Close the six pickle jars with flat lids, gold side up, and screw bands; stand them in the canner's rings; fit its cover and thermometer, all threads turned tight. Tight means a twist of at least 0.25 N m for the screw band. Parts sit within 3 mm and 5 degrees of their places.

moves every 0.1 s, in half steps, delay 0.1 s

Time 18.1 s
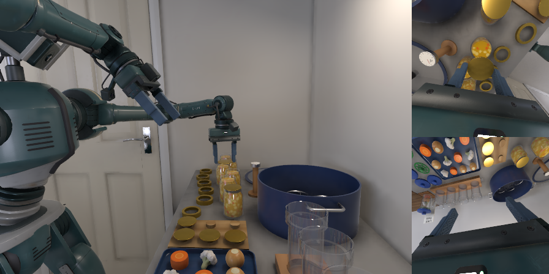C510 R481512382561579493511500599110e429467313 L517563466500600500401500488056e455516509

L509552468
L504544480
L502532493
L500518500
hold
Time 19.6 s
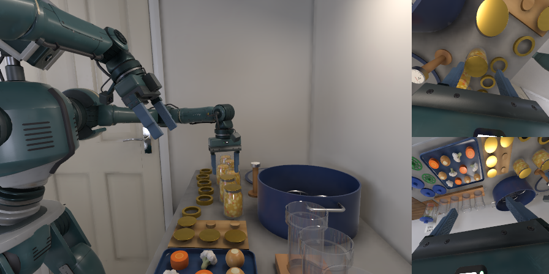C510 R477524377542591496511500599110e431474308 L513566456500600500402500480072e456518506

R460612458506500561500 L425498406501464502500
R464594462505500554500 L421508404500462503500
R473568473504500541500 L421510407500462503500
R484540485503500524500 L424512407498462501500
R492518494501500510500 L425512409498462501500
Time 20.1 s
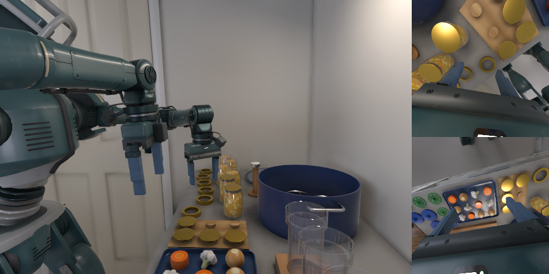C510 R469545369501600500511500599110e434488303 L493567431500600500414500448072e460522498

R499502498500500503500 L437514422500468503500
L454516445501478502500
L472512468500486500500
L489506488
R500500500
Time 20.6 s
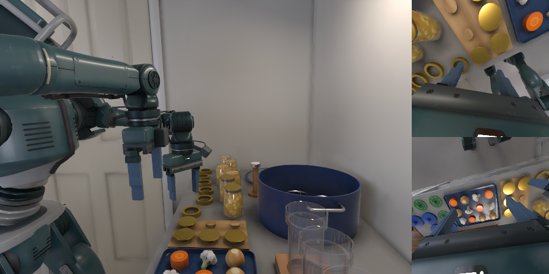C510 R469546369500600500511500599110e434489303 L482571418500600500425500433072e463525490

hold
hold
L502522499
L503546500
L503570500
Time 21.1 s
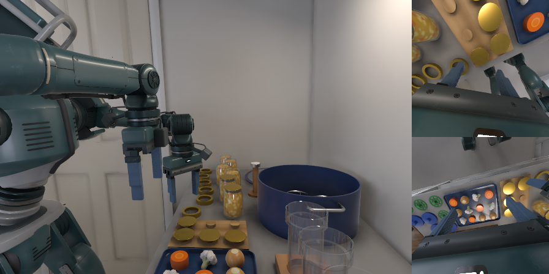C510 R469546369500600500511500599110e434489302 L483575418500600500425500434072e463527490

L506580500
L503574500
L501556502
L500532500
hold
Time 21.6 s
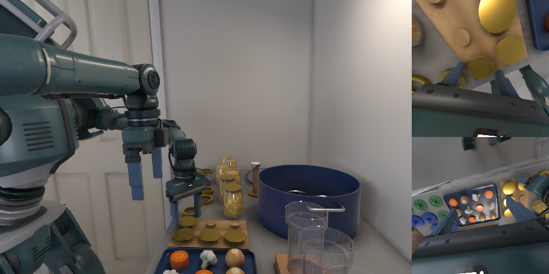C510 R469546369500600500511500599110e434489302 L484592418500600500425500434072e461534490

hold
L500498500500500500476
hold
hold
hold
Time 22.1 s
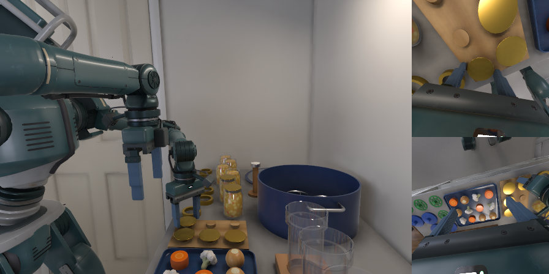C510 R469546369500600500511500599110e434489302 L484592418500600500425500434057e461534490

hold
hold
L500500500500500500491
hold
hold
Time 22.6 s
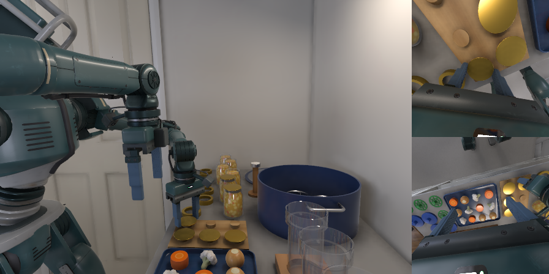C510 R469546369500600500511500599110e434489302 L484592418500600500425500434056e461534490

hold
hold
L500478500
L501450502
L504416510500496500500
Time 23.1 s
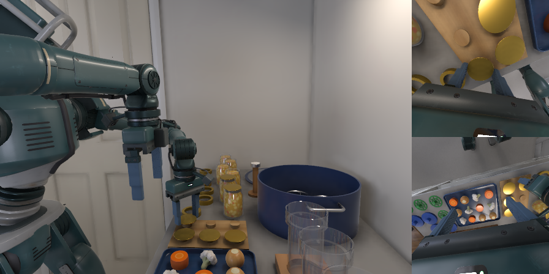C510 R469546369500600500511500599110e434489302 L484587418500600500425500434056e462532490

L508398525500492500500
L519414561501480502500
L529444597501468502500
L536468620498462501500e458470585
L536478626500462500500
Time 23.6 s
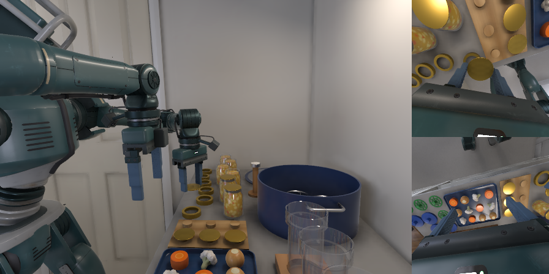C510 R469546369500600500511500599110e434489302 L489568437500600499441499419056e457522505

L537484627501460502500
L538484626503460500500
L538486626502460499500
L536484626502460499500
L537484627500460500500
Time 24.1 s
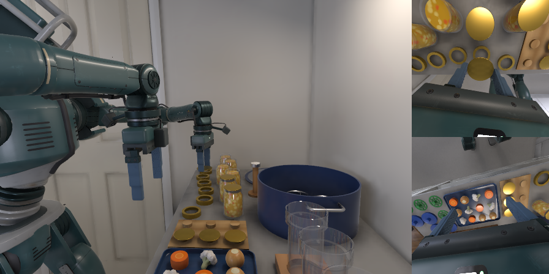C510 R469546369500600500511500599110e434489302 L499564471500600500474500403056e443518521

L538484626502462499500
L537486624502462499500
L535486616502464499500
L528488593502470499500
L518492564503480500500
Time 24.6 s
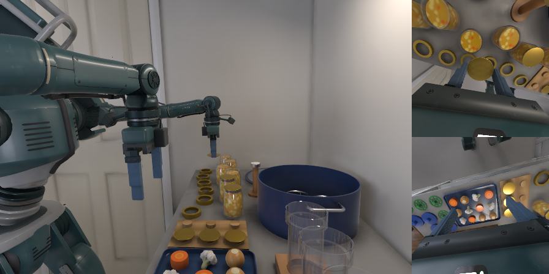C510 R469546369500600500511500599110e434489302 L508560501500600499507499400056e437515526

L509496532
L504498510500498500500
hold
hold
L516518500
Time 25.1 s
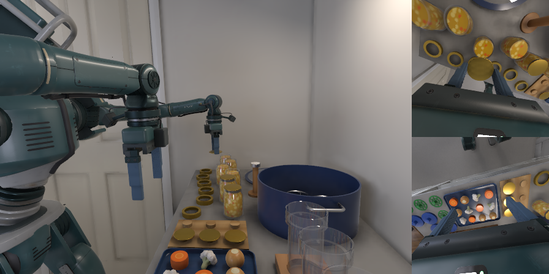C510 R469546369500600500511500599110e434489302 L509559505500600500511500401056e437515526

L530536501
L537550500
L533552501502500499500
L520544501
L508532501
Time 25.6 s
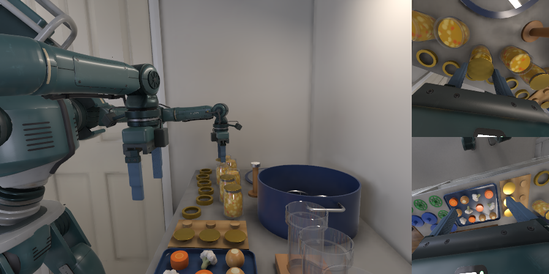C510 R469546369500600500511500599110e434489302 L516571505499600500511500401056e443519521

L500516500
hold
hold
L500500500
L500500500500500500512
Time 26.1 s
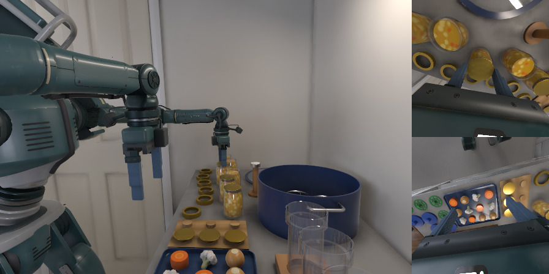C510 R469546369500600500511500599110e434489302 L516573505500600500511500401056e443520521

hold
hold
hold
L500498500
L498486501500498500500
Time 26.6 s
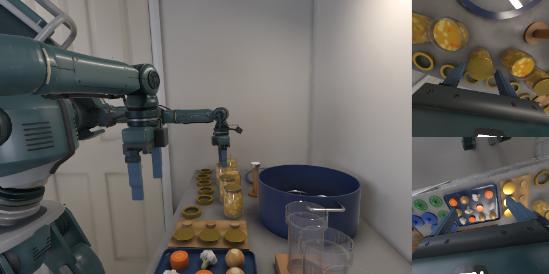C510 R469546369500600500511500599110e434489302 L516572505500600500511500401068e443520521

L490474501500492500500
L463472500498474501500
L438480499498456501512
L421498500500446500500
L418512500498444501500
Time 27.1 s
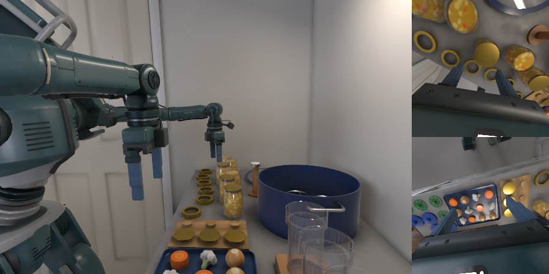C510 R469546369500600500511500599110e434489302 L505568506500600500539500408080e433517529

L436516500498456501500
L457512500498470501500
L479506500498484501500
hold
L500500500
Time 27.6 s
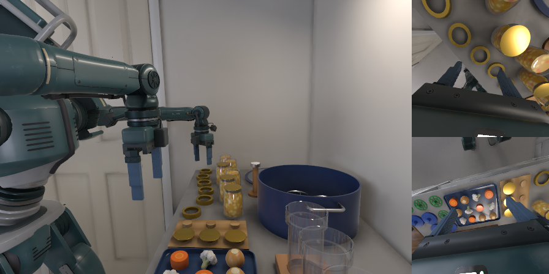C510 R469546369500600500511500599110e434489302 L495570506500600499560499420080e424516534

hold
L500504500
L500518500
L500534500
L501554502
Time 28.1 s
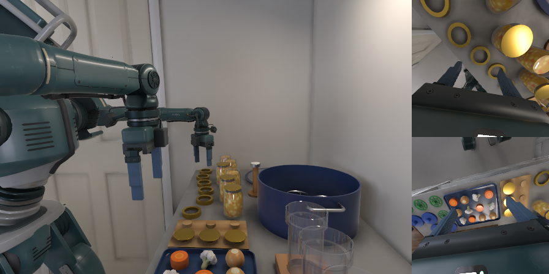C510 R469546369500600500511500599110e434489302 L495574506500600499560500420080e424517533

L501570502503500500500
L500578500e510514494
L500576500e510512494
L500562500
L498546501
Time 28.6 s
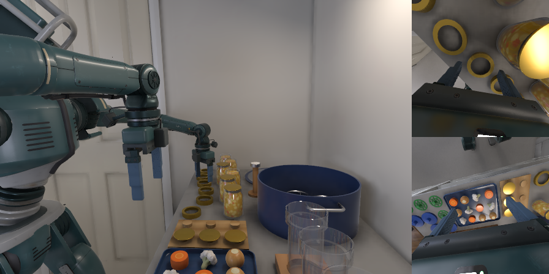C510 R469546369500600500511500599110e434489302 L495593506500600501560501420080e427521532

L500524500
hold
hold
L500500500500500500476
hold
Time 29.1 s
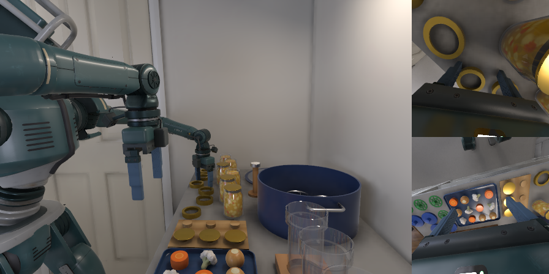C510 R469546369500600500511500599110e434489302 L495596506500600501560501420074e427522532

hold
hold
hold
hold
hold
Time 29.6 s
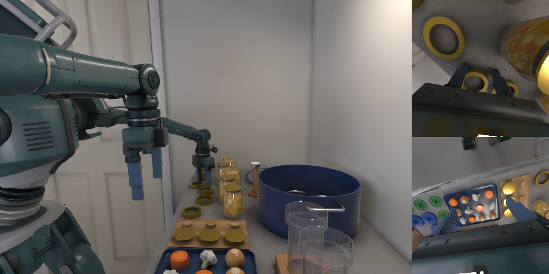C510 R469546369500600500511500599110e434489302 L495596506500600501560501420056e427522532

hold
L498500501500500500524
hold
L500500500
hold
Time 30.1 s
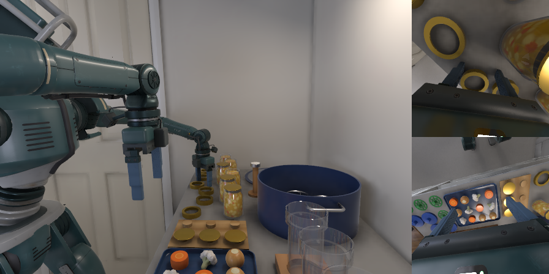C510 R469546369500600500511500599110e434489302 L495596506500600501560501420078e427522532

hold
hold
L499488498500498500500
L496466498500494500500
L485462492500472500500
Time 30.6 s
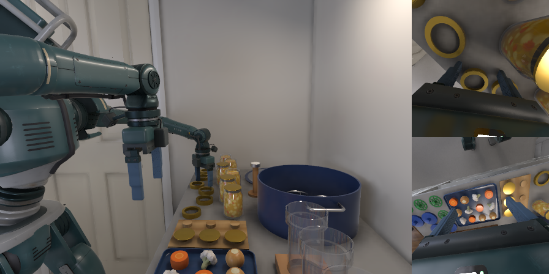C510 R469546369500600500511500599110e434489302 L495593506500600501561501421080e426521532

L466482482497438500500
L460510482498426501500
L468532485498442501500
L484534490498466501476
L493518495500486500500
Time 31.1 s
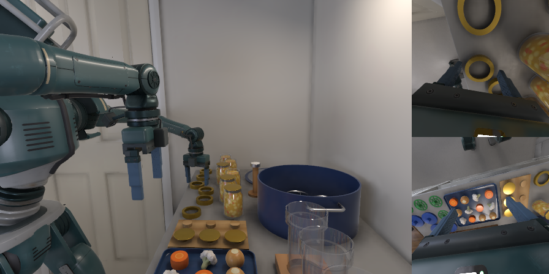C510 R469546369500600500511500599110e434489302 L487595502500600500591500459076e422520534

hold
hold
hold
hold
hold
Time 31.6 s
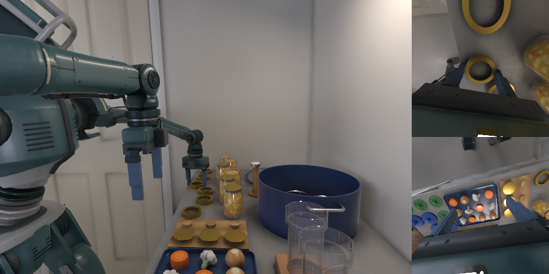C510 R469546369500600500511500599110e434489302 L487595502500600500592500460064e422520534

hold
R512498516513516499490e499500498 L500478500
R524498537527534500500e500506497 L500452500
R537494555542550503500 L503418500
R547492568555560508500 L508394501500494500500
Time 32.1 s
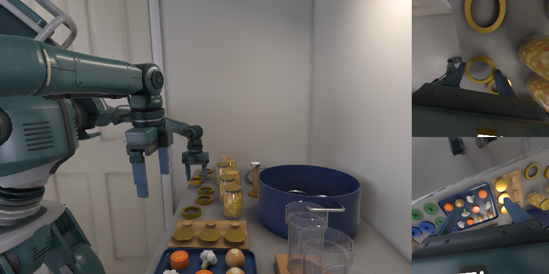C510 R473545376501598518532483593100e434491302 L487586502500600500592500460064e420517535

R552490574560566514500 L531392496498472501500
R552488574561566521500 L560406495500446503500
R555486574562562528500 L586434491501424502500
R553484573564556534500 L600460492500410500500e584504453
R552484571567552540500 L604472491502404499500
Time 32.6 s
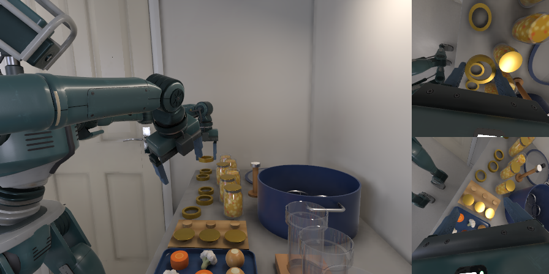C510 R487542395507576565581458541100e436504301 L504564501500600499599500512064e434517528

R552482571566546545500 L601472494502408499500
R552480571566540551500e519566528 L583478494502424499500
R551480567565534552500e518574535 L560486495502444499500
R542484554554524546500 L533494498502470499500
R530488537540514534500
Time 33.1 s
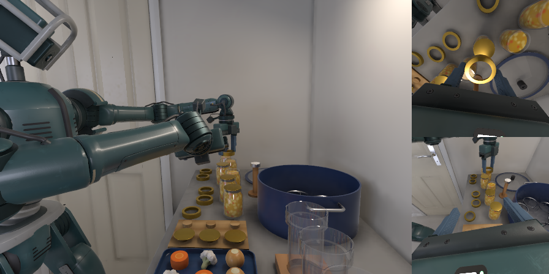C510 R500537413510533594599491493100e441522309 L522559499500600500575500566064e449516515

R516492521521508518500
R505498509508504506500
hold
L500500500
L498502501
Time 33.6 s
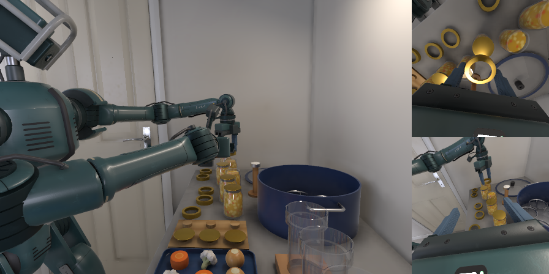C510 R503536415511524596599500488100e441526312 L522559499500600500575500566064e449516515

L489514512
L479528524
L471544531
L471554528
L482550519
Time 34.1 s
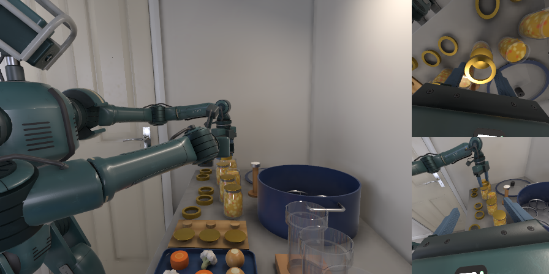C510 R502536415511524596599500489100e441526312 L517568505500600500575500566064e443519521

L494540508
L500530500
L500522500
L500514500
hold
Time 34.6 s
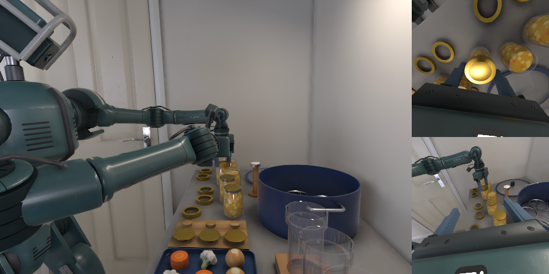C510 R502536415511524596599500489100e441526312 L517573505501600500575499566064e442521521

hold
R501500502 L498514501500516503500
L498514501500534503490
L498514501500556503500
L498514501501574502500
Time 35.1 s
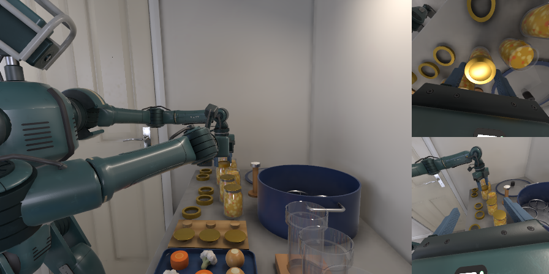C510 R502536415511524596599500489100e441526311 L517573505501600500588499548064e443521521

L497516500501592502500
L497516500501604502500
L497516500501612502500
L498516501501614502500
L498516501503612500500
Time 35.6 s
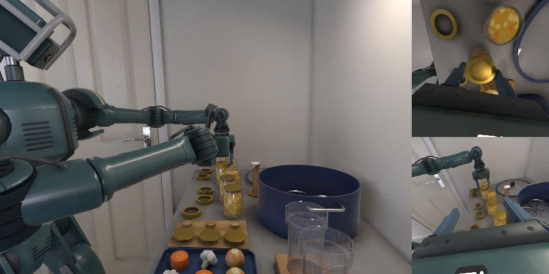C510 R502536415511524596599500489100e441526311 L517574505500600499591500458064e443520521

L497516503502612499500
L497516503502612499500
L497516503501612502500
L497516503501612502500
L497516503500612500500
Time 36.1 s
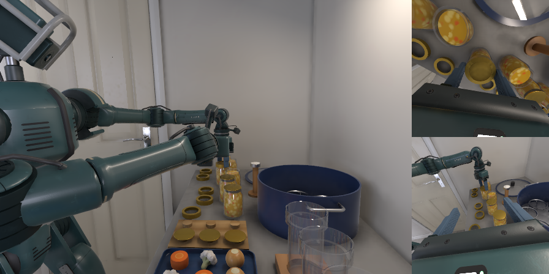C510 R502536415511524596599500489100e441526311 L517574505500600500513500401064e443520521

L497516503503612500500e501494502
L497516503503612500500
L498516504501614502500
L498516504503614500500
L498516504503612500500
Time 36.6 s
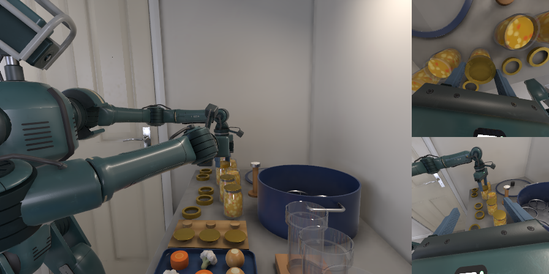C510 R502536415511524596599500489100e441526311 L517574505500600499422499438064e443519521

L498516504503612500500
L498516504502612499500
L498516504502612499500
L500516503503612497500
L501516504502612499500
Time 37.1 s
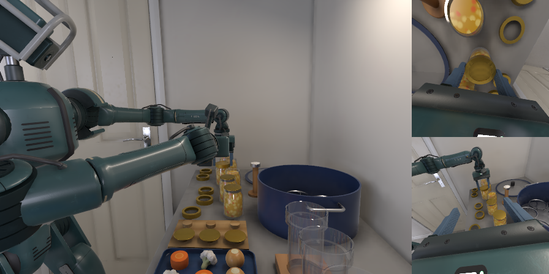C510 R502536415511524596599500489100e441526311 L516574505500600500406500533064e443519521

L501516504502612499500
L500516503500610497500
L500516503500598497500
L500516503499582498500
L500516503500562500500
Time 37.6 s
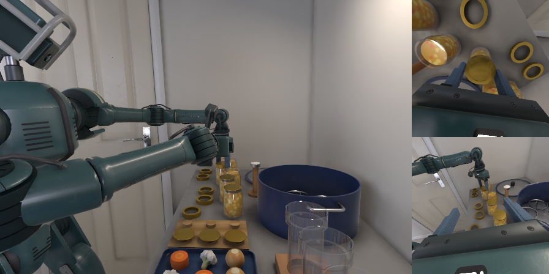C510 R502536415511524596599500489100e441526311 L516574505500600500468500595064e443519521

L500516503500544500500
L500516503500524500500
hold
hold
R504518510 L500500503
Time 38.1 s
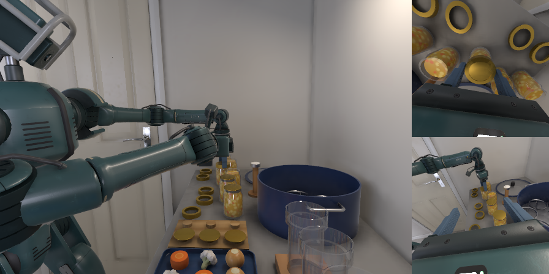C510 R502536415511524596599500489100e441526311 L517574505500600500488500599064e443519521

R504534523 L500482503
R507540547 L501448502
R507532566 L502416499
R506526574 L500404494499498498500e506460500
R508520570 L499404487499496498500e506462498
